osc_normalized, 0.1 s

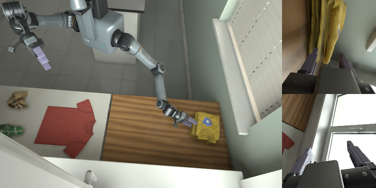R 575 121 1416, 33 82 -47, 17 44 88, 93. L 224 907 853, -9 95 -30, -3 30 95, 57. Base. Camera 904 759 2093, -49 -21 -84, -46 89 5

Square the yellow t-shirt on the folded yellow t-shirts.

[0.000, 0.000, 0.000, 0.000, 0.000, 0.000, -0.98, -0.009, 0.037, 0.002, 0.000, 0.000, 0.000, -0.21, 0.000, 0.000, 0.000]
